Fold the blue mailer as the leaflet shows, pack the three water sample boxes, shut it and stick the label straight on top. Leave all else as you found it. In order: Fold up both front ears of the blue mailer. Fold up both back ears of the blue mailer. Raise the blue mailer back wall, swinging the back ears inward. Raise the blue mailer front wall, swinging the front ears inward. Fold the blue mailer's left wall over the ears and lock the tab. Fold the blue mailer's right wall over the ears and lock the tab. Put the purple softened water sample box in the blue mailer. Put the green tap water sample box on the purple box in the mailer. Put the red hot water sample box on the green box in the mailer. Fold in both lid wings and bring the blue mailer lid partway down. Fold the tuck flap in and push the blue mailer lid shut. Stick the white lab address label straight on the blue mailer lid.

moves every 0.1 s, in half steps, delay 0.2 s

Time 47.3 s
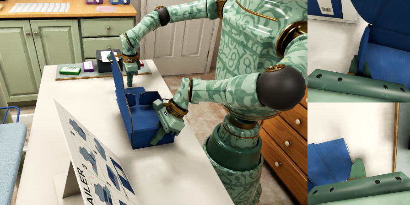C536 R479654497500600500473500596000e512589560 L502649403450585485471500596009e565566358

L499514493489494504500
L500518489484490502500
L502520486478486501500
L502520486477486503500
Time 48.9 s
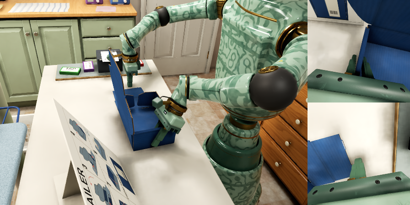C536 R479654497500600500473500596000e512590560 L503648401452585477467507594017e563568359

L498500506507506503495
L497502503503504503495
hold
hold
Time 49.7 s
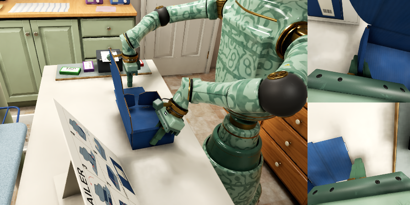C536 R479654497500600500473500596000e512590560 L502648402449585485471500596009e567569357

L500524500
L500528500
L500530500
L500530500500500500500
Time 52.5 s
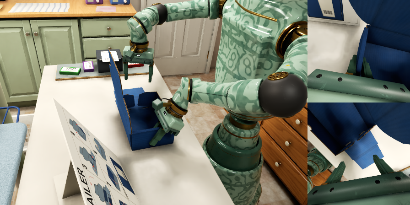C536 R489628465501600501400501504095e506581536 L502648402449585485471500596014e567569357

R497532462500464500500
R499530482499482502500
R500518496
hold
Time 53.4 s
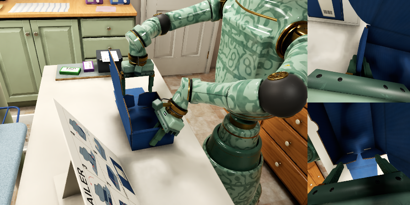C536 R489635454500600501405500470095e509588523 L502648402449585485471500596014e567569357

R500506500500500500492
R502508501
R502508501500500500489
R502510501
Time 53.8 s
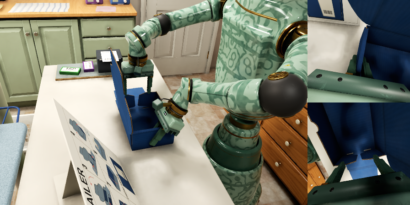C536 R489635453501600500404501470084e510588522 L502648402449585485471500596014e567569357

R500510500500500500491
R500512500
R499512502500500500496
hold
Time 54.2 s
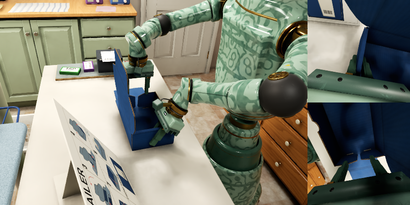C536 R489636453500600500404500471064e510588522 L502648402449585485471500596014e567569357

R499512502
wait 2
L501500498500500500493
L501500494500500500493
L502500496500500500491
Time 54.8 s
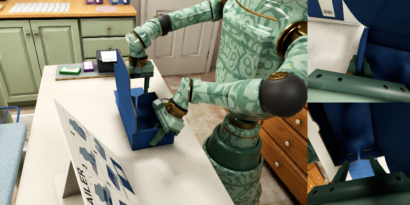C536 R489636453500600500404500471060e510589522 L502648402449585485471500596014e567569357

L502502496
hold
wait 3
L500506496500500500508
L500510496
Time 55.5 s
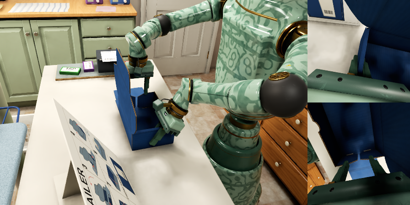C536 R489636453500600500404500470060e510589522 L502648402449585485471500596008e567569357

L500516496
L502520496
L502524496
L502528496
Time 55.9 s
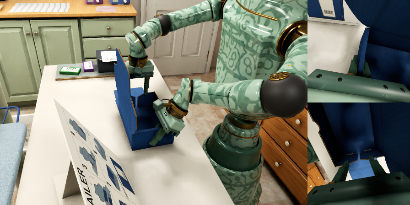C536 R489636453500600499404500471060e510589522 L502648402448584485471500596009e567569357

L502530496
L500532496
L500530496497500501508
hold
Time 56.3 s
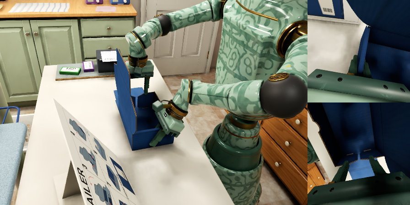C536 R489636453500600500404500471060e510589522 L502649402450585485471499596010e567570357

L498528495498500504500
L498526495
hold
hold
hold
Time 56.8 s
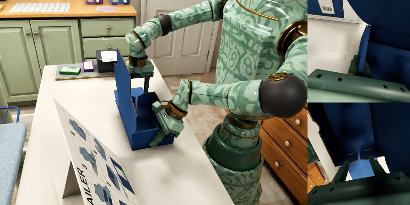C536 R489636453500600500404500471060e510589522 L502650402451586485471500596009e567570357

hold
L499524491489494504521e484510511
L500520485481490503533
L502520481475486502500
L502518481474484504506
L501520487482488505500
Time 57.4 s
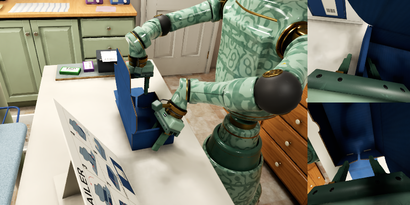C536 R489636453500600500404500471060e510589522 L503650400453585477467507594042e564569358

hold
L499522497493496506500
hold
hold
R501494503500504500497 L496516505504502506482
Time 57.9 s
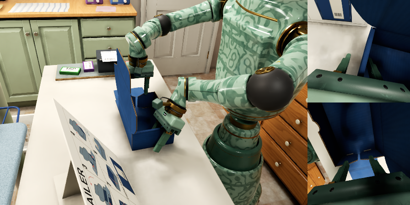C536 R489636453500600500404500471060e510589522 L503649398454583469463514592048e561569361

R503476508500510500478 L493508510513508506468
R508462527500534500500 L493504512516512509500
R514460548500558500484 L493502510514510508481
R512474558500570500500 L497502507508506506500
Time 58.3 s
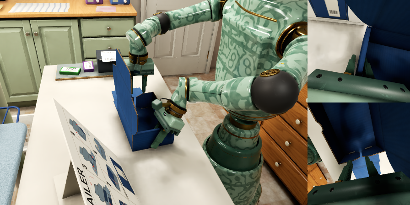C536 R489633455500600500403500477038e509587524 L502649400452585478467506594016e564569359

R504492563501572498492
R488510569501574498500e500494565 L498504499
R475522572500574500495
R467530573500574500500
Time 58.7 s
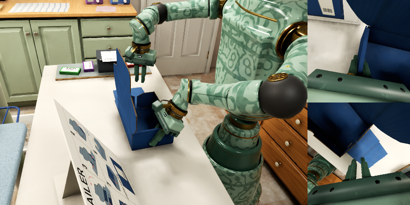C536 R491629468500600500404500529014e506580537 L502649402450585485471500596009e567570357

R463534571500574500500
R460538572500574500500
R461542570500570500492
R468558560500558500500
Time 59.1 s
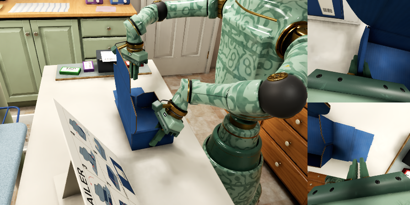C536 R483635483500600500435500576008e507581550 L502649402450585485471500596009e567570357

R476572546500544500500
R487560525500524500500
R496540509500508500500
R499526502
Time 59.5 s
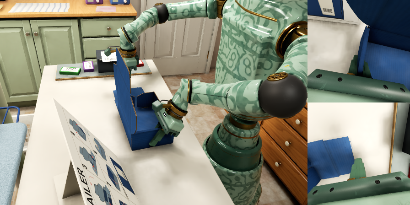C536 R477648495501600500469500595000e510585558 L502649402450585485471500596009e567570357

R501518498
R501510498
R500506500
R500506500
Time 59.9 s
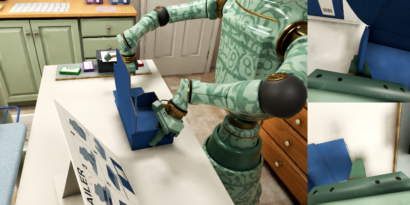C536 R476654495501600500471500596000e511589558 L502649402450585485471500596009e567570357

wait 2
R499504487
R498502475502498501500
R497500472
R500500480
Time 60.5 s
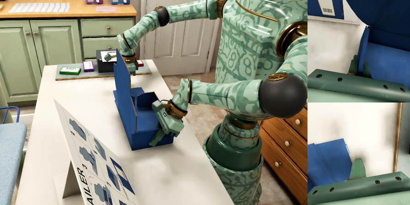C536 R476654494501600500471500596000e511589556 L502649402450585485471500596009e567570357

R502496490
R503490493
R504482491
R504478491
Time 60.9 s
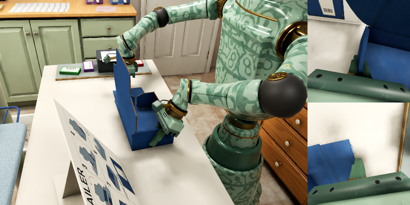C536 R476653492500600502470499595000e510589554 L502649401450585484470500595009e567570357

R505474489 L499504502
R504470486
R506468481
R509468478
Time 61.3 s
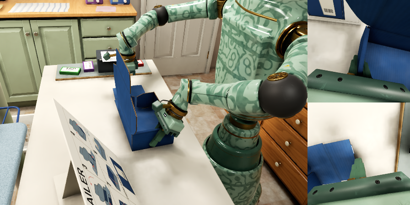C536 R476648491500600502470498595000e509586554 L502649401450585484470500595009e567570357

R509468473496500498500
R511472470
R513476464
R513482460
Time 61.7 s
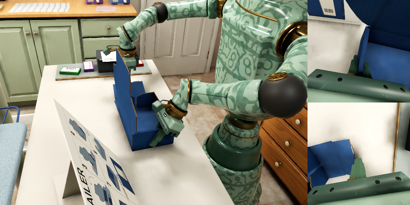C536 R477642487500600501470499595000e508582552 L502649401450585484470500595009e567570357

R513500460490500498500
R511520464485500496500
R510530467481500494500
R510524472480500496500
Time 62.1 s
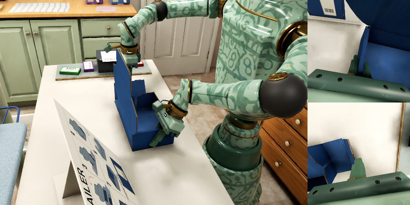C536 R480639480501600497470503595000e507583548 L502649401450585484470500595009e567570357

R508504477486500503500
R503480482490500509515
R503468482490498513500
R501466483492498518526
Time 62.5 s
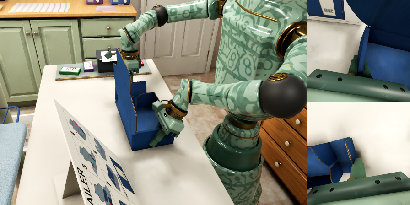C536 R481642475503599487470513595000e508586549 L502649401450585484470500595009e567570357

R501466483492500518500
R502468481493500517520e499498502
R502474475494500519500
R502480470493500521515
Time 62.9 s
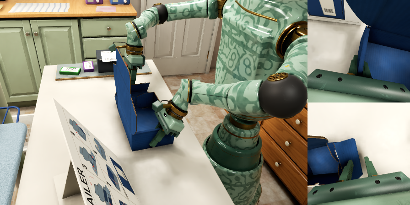C536 R481635471491598481468515593035e508584551 L502649401450585484470500595009e567570357

R503488467489500519500
R507498464487498516500
R507506459487496514500
R507510457487496514490
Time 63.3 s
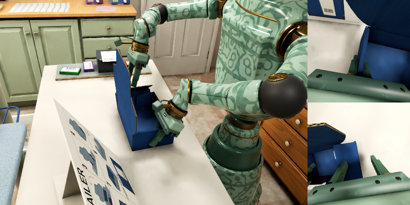C536 R482631464476594474465517592070e508586550 L502649401450585484470500595009e567570357

R509516458488498517500
R510516463493500517500
R506510476498500510500
hold
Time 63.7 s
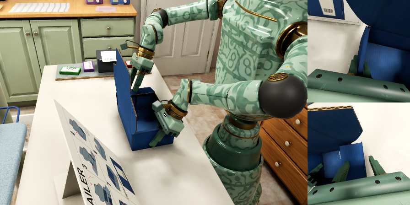C536 R484633456467588466462520590060e509590547 L502649401450585485470500596009e567570357

R500502500
hold
R501502498500500500481
R504506485502500501500
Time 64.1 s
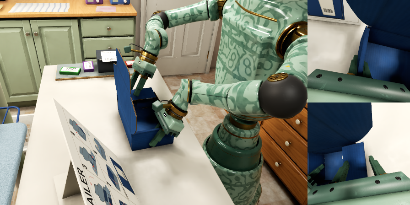C536 R485634453463586465461520590060e509591545 L502649401450585485470500596009e567570357

R509510473504502502492
R509516478510506502500
R507520490517508505500
R503526497517508505500
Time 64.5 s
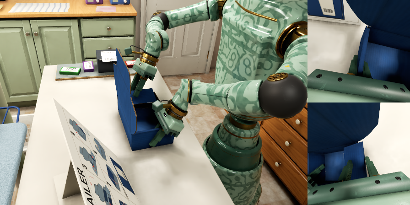C536 R486636450462587468462517591038e509592539 L502649401450585485470500596009e567570357

R503530499515508504500
R503534499514508504500
R502536501510506502497
R500536500506502502509
